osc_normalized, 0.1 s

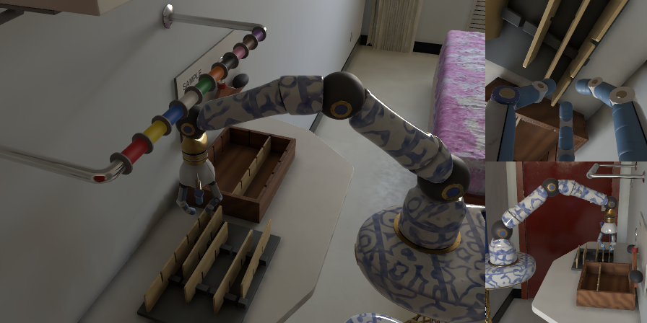R 634 20 118, 0 -1 -100, 97 -26 0, 29, tips 0 -23 146, 19 11 146, -19 11 147. Base. Camera 413 858 873, 10 -81 -58, -99 -12 -1

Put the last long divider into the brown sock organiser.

[0.051, 0.125, -0.006, -0.006, -0.003, -0.007, 0.59, 0.000, 0.000, 0.000, 0.000, 0.000, 0.000, 0.000, 0.000, 0.000, 0.000, 0.000, 0.000]
